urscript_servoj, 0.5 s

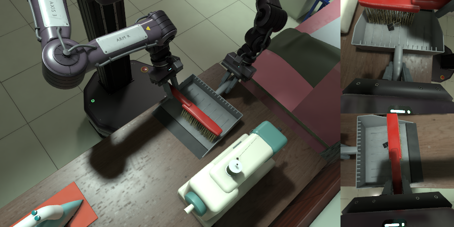R joints 76 25 -102 116 -77 -46 -6, 413 -41 60, 45 4 -89, 9 -100 0, 22. L joints 58 47 -73 88 -64 1 -142, 504 139 37, 4 -47 -88, -100 -8 0, 22. Torso joints 705. Camera 776 -419 870, -33 34 -88, 64 77 6
servoj([1.3242, 0.4334, -1.7738, 2.0269, -1.3455, -0.8102, -0.1006]) # right
rq_move(205) # right
servoj([1.0123, 0.8261, -1.2707, 1.5388, -1.1113, 0.0192, -2.4850]) # left
rq_move(205) # left
set_torso([0.705])

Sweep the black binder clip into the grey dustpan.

servoj([1.5165, 0.6907, -1.8908, 2.2063, -1.2026, -0.7187, -0.2200]) # right
rq_move(255) # right
servoj([1.0149, 0.8227, -1.2722, 1.5372, -1.1167, 0.0154, -2.4799]) # left
rq_move(254) # left
